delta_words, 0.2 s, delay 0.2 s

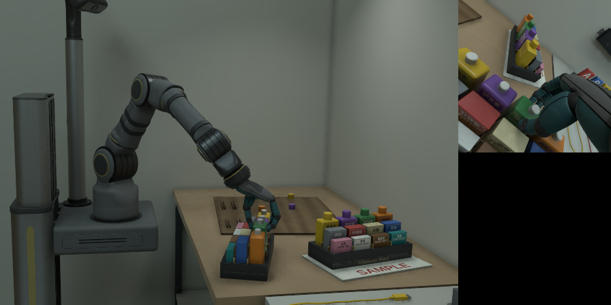R 82 369 1244, 2 100 7, 99 -1 -13, 26, tips 13 19 105, 17 58 105, 3 58 105. Base. Camera 470, 0 16 99, 100 -2 0

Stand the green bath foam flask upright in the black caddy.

R down 5 near 1 tipaway 0 close 15t501513497i500492498m500496499 B500500500
